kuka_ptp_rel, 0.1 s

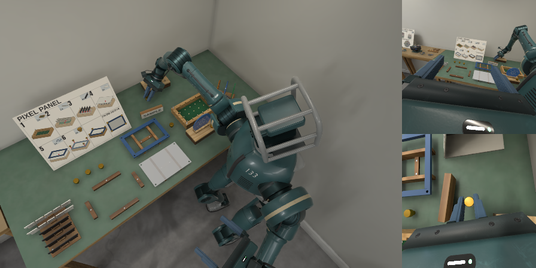R joints 139 45 118 85 -114 -65 44, 313 -632 62, 56 23 -80, 37 -93 0, 21. L joints 44 28 24 130 -79 92 -7, 356 198 394, 42 -90 -7, -90 -41 -13, 110. Torso joints 363. Base. Camera 495 281 1157, -28 -45 -85, -91 41 8

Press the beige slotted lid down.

R: PTP_REL {A1 1.80, A2 -2.01, A3 -2.46, A4 2.16, A5 1.52, A6 0.53, A7 2.08}
R: GRIP(0.4)
L: PTP_REL {A1 0.06, A2 0.02, A3 -0.05, A4 -0.06, A5 -0.01, A6 -0.01, A7 0.01}
